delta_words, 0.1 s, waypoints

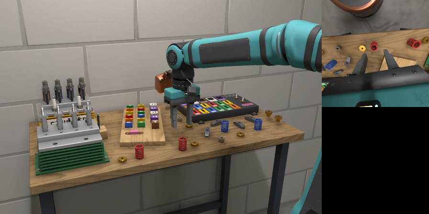R 67 427 996, 0 100 -1, -87 0 -49, 48. Base. Camera 531, 0 35 94, 100 0 0

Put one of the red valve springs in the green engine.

R right 7 down 32 away 1 tipaway 0 B500500500
